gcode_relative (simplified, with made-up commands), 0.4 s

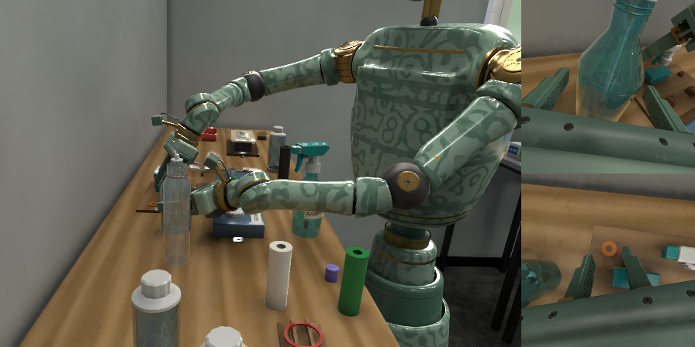R 621 -298 73, 49 -5 -87, -9 -100 1, 38. L 624 -159 75, 50 -81 -30, -85 -52 1, 99. Base. Camera 915 664 427, -50 -81 -31, -86 50 7

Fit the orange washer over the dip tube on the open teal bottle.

T1 G91 G1 X10.5 Y0.4 Z-21.7
T2 G91 G1 X1.3 Y1.6 Z0.3 A-0.2 B-0.4 C0.0 S59.4
